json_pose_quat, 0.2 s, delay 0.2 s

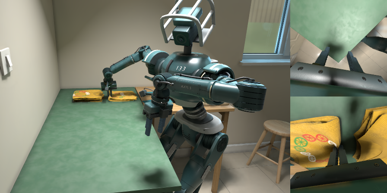R 110 -702 18, -21 -29 -93, 92 -38 -9, 6. L 349 179 173, 9 -8 -99, -99 -5 -9, 54. Base. Camera 876 868 616, -54 -78 -33, -83 56 3
{"right": {"position": [0.110, -0.702, 0.018], "rotation": [0.061, 0.813, 0.552, -0.174], "gripper": 0.006}, "left": {"position": [0.349, 0.179, 0.173], "rotation": [0.002, -0.721, 0.691, -0.063], "gripper": 0.054}, "base": [0.000, 0.000, 0.000]}

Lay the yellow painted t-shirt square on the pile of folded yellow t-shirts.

{"right": {"position": [0.108, -0.702, 0.017], "gripper": 0.003}}
